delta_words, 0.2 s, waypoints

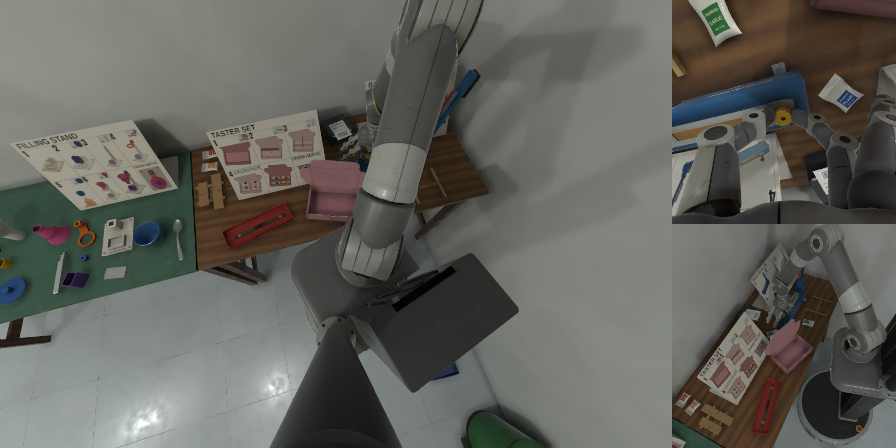R 141 809 636, 0 100 0, -100 0 4, 20, tips 0 -24 175, 30 113 166, 0 19 177, -30 115 165. Camera 912, 0 93 36, 100 0 0

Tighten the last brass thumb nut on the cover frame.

R right 1 away 1 cw 28 close 15t500509497i500494504m500487495r500492505
